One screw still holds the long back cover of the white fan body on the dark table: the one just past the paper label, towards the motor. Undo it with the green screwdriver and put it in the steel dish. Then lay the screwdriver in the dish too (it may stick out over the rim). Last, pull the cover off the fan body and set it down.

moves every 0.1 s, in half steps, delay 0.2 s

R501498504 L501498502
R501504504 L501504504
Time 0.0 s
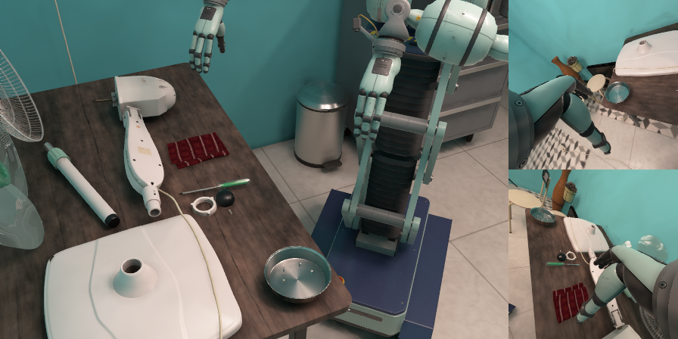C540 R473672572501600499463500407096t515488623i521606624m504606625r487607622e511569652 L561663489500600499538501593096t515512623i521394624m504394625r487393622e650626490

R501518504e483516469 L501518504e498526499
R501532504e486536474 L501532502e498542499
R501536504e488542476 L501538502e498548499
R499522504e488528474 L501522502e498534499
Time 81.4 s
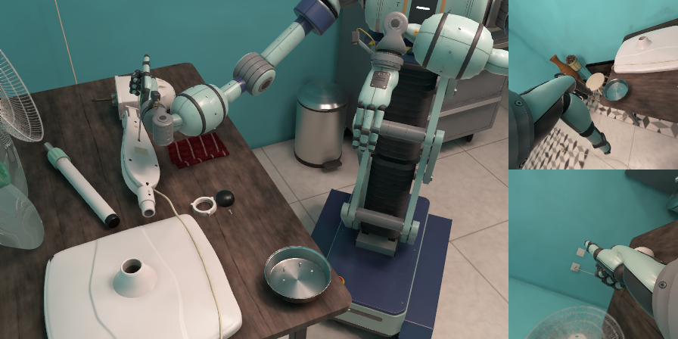C540 R413677561412475541540510591000t567595580i522544566m505544565r488541562e501683576 L561671489500600499538501593096t515512623i521394624m504394625r487393622e650633490

R506500510i500501497m500501497r500501498
R506502510
R506502510500500500500i500501496m500501496r500501497
hold
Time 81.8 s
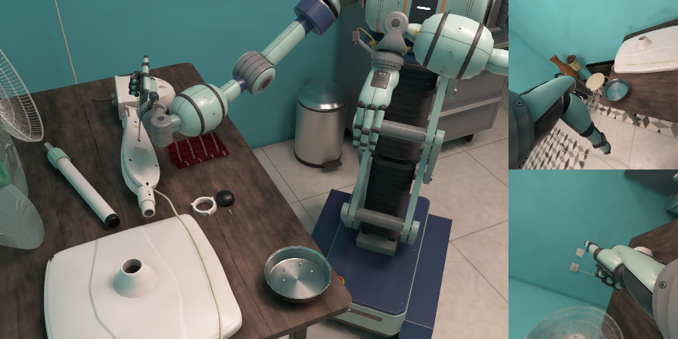C540 R412678561412476542540511591000t567595580i522544567m505543565r488541562e501682575 L561670489500600499538501593096t515512623i521394624m504394625r487393622e650633490

Ri501501494m500502493r500501494
hold
R508502508501498502500
R504502501503488503500i500501494m500502493
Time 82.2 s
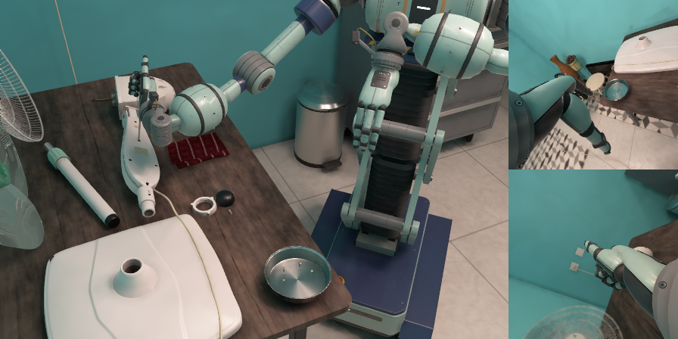C540 R412678560412477541540510591000t567594580i522544566m505543565r488541561e501681575 L562670490500600499538501593096t515512623i521394624m504394625r487393622e650633490

R502504494505476505500r499502495
R504504486509462506500
R505504481511452507500i500501494m500502493r500502495
R506504477512448509500
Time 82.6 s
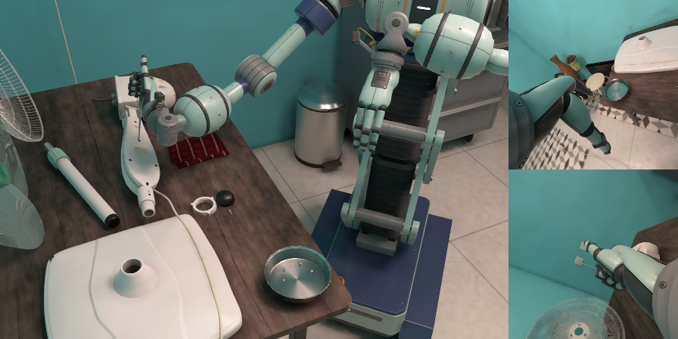C540 R412678558408474529528508596000t568594580i522543565m505542564r488540560e502687579 L562670489500600499538501593096t515512623i521394624m504394625r487393622e650633490

R509504475514444510500e504536573
R513506474516440510500i501502494r500502495e499526582
R517508475516440510500m500502493e497514584
R519508476516440510500e491502582
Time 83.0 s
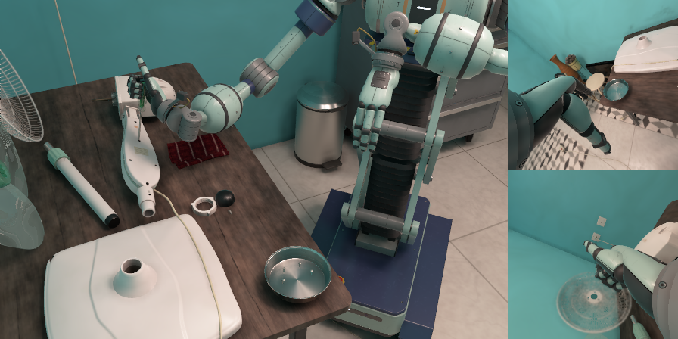C540 R413677551406468488488498599000t568594580i522542564m505542563r488540560e505699597 L562671489500600499538501593096t515512623i521394624m504394625r487393622e650633490

R519510476516440508500i500502494r499502495
R520510478517438507500m500503493
R522512481517438507500r500502495
R523512483517440507500
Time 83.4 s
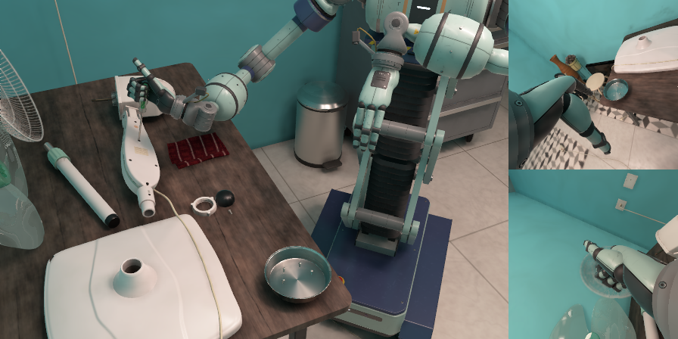C540 R418677543423468446448484584000t568594580i522542564m505541562r488539559e503700620 L562671490500600499538501593096t515512623i521394624m504394625r487393622e650633490

R526514488517440505500i501502494m500503493r500502495e465440561
R527514493517438505500e463430554
R528514497515438504500e464426542
R529514501515440504500i500502494r500502494e464424528
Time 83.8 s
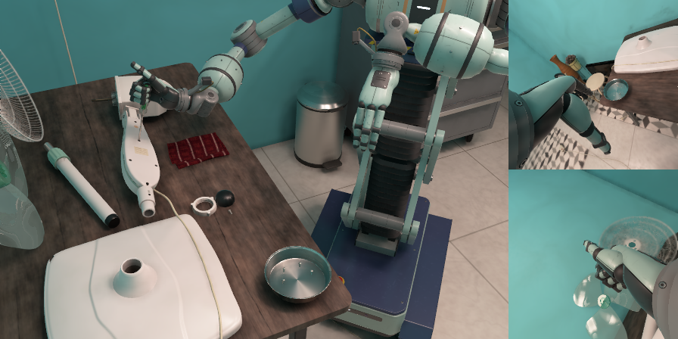C540 R424679537456476414418472550000t568594580i522542563m505541562r488539559e497689640 L562670490500600499538501593096t515512623i521394624m504394625r487393622e650633490

R530516506517440505500m500503493e463420513
R528514511517440505500e463414499
R529512516517440505500e463414482
R530512520517440505500i501502494m500503493e470434472
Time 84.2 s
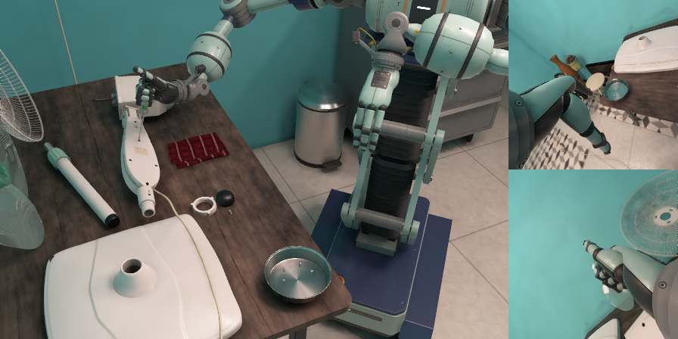C540 R432681535498488401407465506000t569594580i522542563m505541562r488538558e489669650 L562670490500600499538501593096t515512623i521394624m504394625r487393622e650633490

R529512524517440505500r499503494e484472473
R528512528519438505500e493506478
R525512529519440505500
R523510531519442505500r500503494
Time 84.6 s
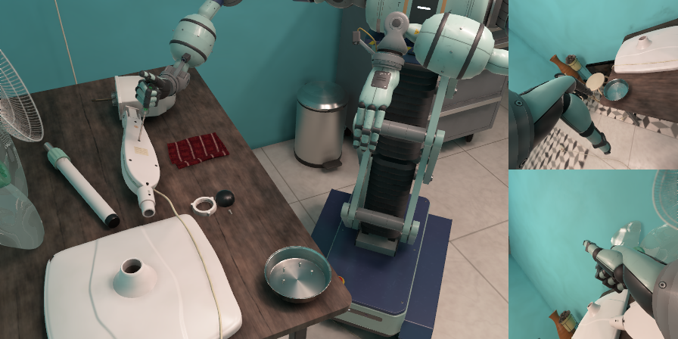C540 R440684537541501409415464461000t569593580i523541562m505540561r488538557e482650646 L562670489500600499538501593096t515512623i521394624m504394625r487393622e650633490

R522510533519442505500m500503493
R520510532519440505500
R519508532521442506500
R517510531519448505500
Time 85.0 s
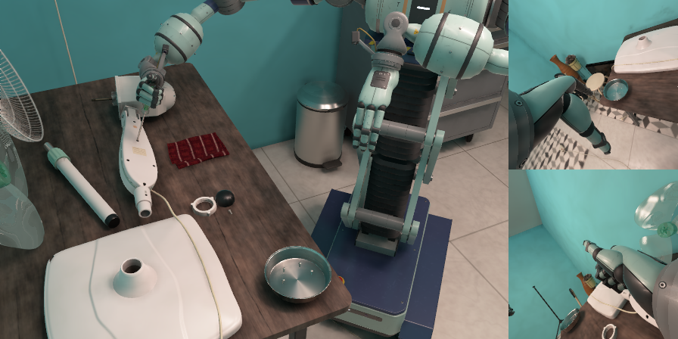C540 R446686543575513435441469425000t569593580i523541562m505540561r488538557e481654642 L561670489500600499538501593096t515512623i521394624m504394625r487393622e650633490

R514508526515458504500
R511504520514470504500
hold
R506502510504494499500
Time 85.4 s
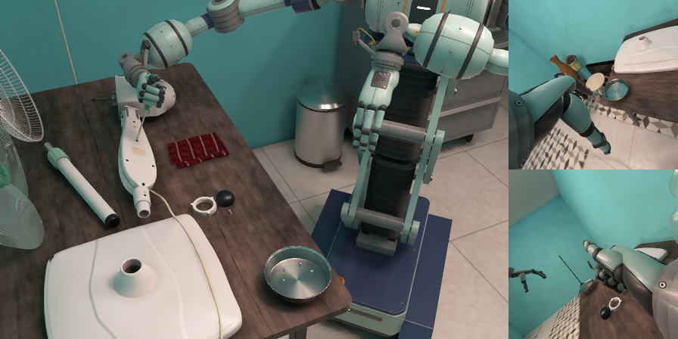C540 R449688549591522466471477407000t569593580i523541562m505540561r488538557e480663627 L561670489500600499538501593096t515512623i521394624m504394625r487393622e650633490

hold
hold
hold
R507496506
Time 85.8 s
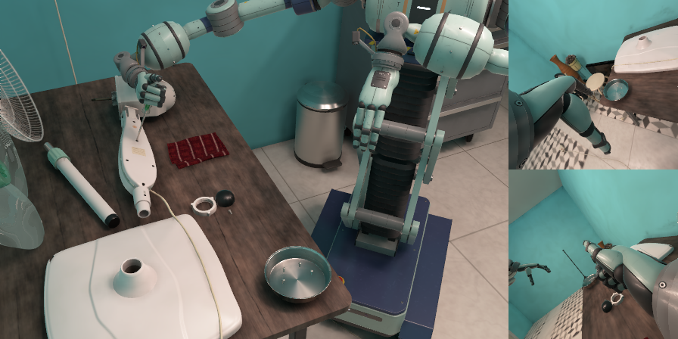C540 R449688550593523471476479405000t569593580i523541562m505540561r488538557e480663622 L561670489500600499538501593096t515512623i521394624m504394625r487393622e650633490

R508488508
R508482510
R508480508500504500500m500504493
R507482498496518501500
R503482488492532500500r500503494
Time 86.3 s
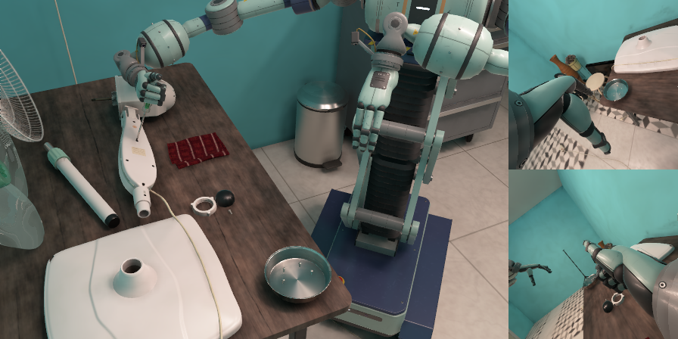C540 R449687550593522472476479405000t569593580i523541562m505540560r488537556e480662624 L561671489500600499538501593096t515512623i521394624m504394625r487393622e650633490

R498484483486544498500m500504493
R494488482484552498500i500503495e502462548
R492490483485554496500e500456533
R490490485483552495500
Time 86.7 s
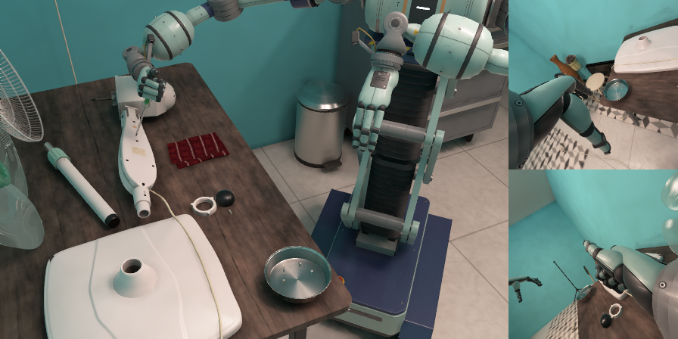C540 R449683546585520451457474414000t569593580i523540562m505539560r488537555e480655637 L561671490500600499538501593096t515512623i521394624m504394625r487393622e650633490

R488490489483552495500
R487488488483552495500
R484488490483552495500
R481486493482554497500
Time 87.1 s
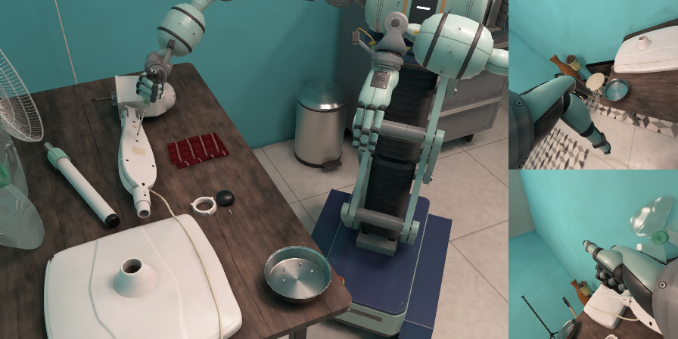C540 R444681541560509421427467441000t569593580i522540561m505539559r488536555e480643644 L561671489500600499538501593096t515512623i521394624m504394625r487393622e650633490

R478486496482554497500e503544505
R476488498480556497500e511580513
R464490505477572494500r499503494e528634528
R460488510477576494500e544676520
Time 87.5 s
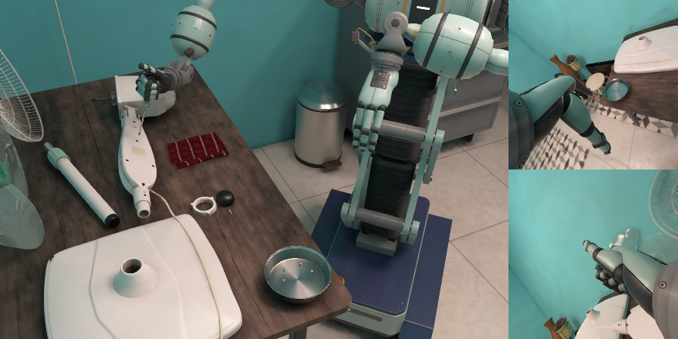C540 R439678537527497404410464476000t569593580i522540561m505539559r488536555e480640644 L561670489500600499538501593096t515512623i521394624m504394625r487393622e650633490

R462486511477576494500e550686482
R463486513474578495500e548670436
R467490514476576496500e543642406
R473494518481568495500
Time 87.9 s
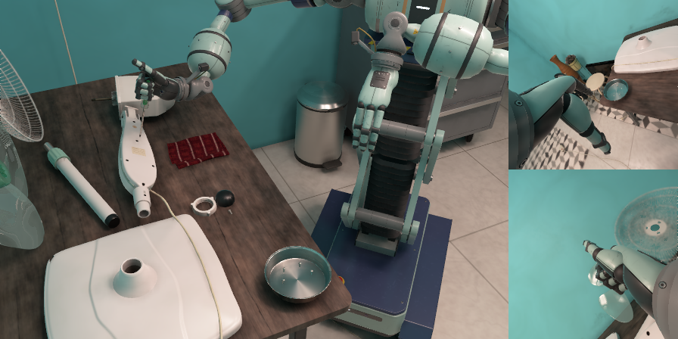C540 R428676537473480406411468532000t569593580i522540561m505539559r488536554e487667647 L561670490500600499538501593096t515512623i521394624m504394625r487393622e650633490

R480494520485556496500
R487496519488540497500
R494498515492524498500
hold
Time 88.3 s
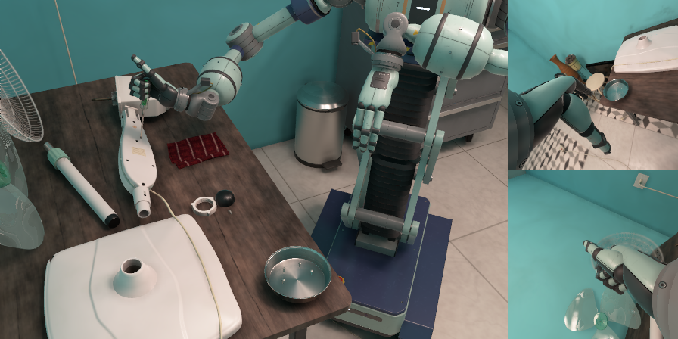C540 R420674541431469435438480576000t569593580i522540561m505539559r488536554e495690631 L561671489500600499538501593096t515512623i521394624m504394625r487393622e650633490

R500498506
hold
hold
hold
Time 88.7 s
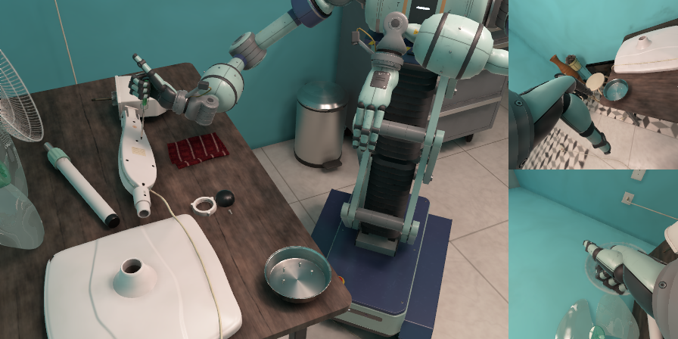C540 R418674543424468443446483582000t569593580i522540561m505539559r488536554e496693626 L561671489500600499538501593096t515512623i521394624m504394625r487393622e650633490

hold
R500498506
R500498508
hold
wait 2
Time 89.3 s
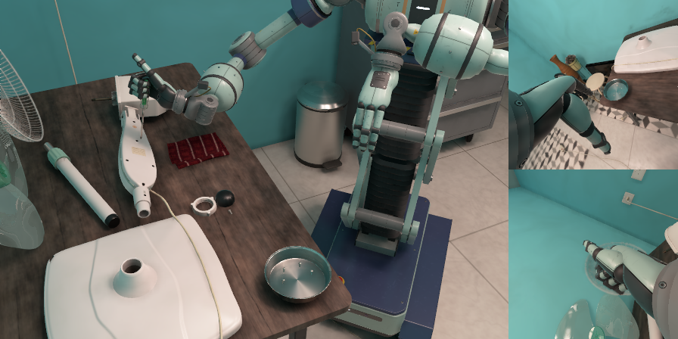C540 R418674543424468443446483582000t569593580i522540561m505539559r488536554e496692627 L561671489500600499538501593096t515512623i521394624m504394625r487393622e650633490

R502494515492524506500
R499490527485548509500
R492490531481564503500e519518366
R483490535478574496500e513494346
R485494535479574492500e510472343
